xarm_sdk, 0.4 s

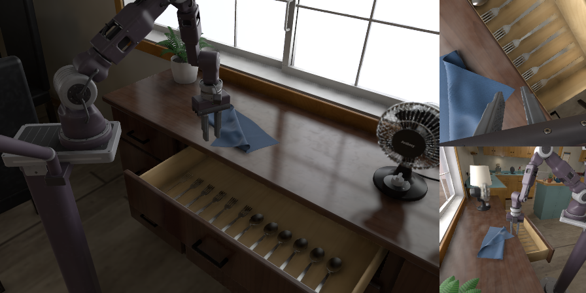R 439 203 198, 0 0 -100, -92 -39 0, 30. Camera 387 -815 856, 6 82 -57, 100 -7 0
arm.set_servo_cartesian([438.7, 202.8, 197.5, -179.8, 0.2, -67.0])
arm.set_gripper_position(229)

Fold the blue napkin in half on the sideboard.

arm.set_servo_cartesian([438.2, 202.9, 168.9, -179.7, 0.2, -67.1])
